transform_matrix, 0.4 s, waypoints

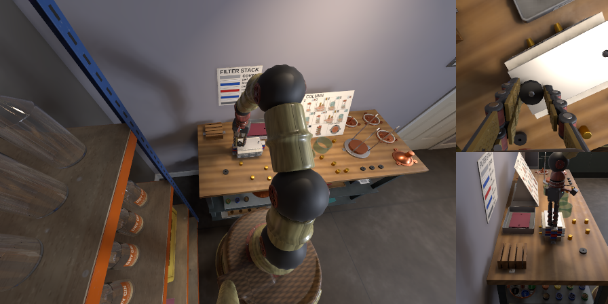R 594 -108 116, -1 0 -100, -61 -79 1, 33. Base. Camera 45 166 927, 52 -19 -83, -34 -94 0
matrix: 0.794 -0.608 -0.009 0.594 -0.608 -0.794 -0.001 -0.108 -0.006 0.006 -1.000 0.116; gripper: 0.033
base: 0.000 0.000 0.000

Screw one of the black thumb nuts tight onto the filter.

matrix: 0.160 -0.987 -0.006 0.595 -0.987 -0.160 0.002 -0.107 -0.003 0.006 -1.000 0.116; gripper: 0.022
